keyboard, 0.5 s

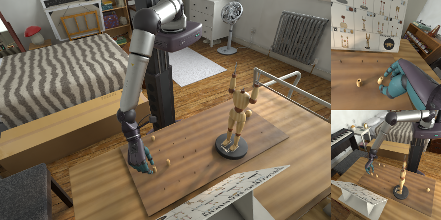R -116 678 447, 34 94 -2, -4 0 -100, 15, tips 15 25 124, 16 68 125, 6 43 75, -10 40 66, -21 39 60. Base. Camera 721, -5 64 76, 100 8 0

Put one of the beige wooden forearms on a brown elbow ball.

> d5 f10 x1
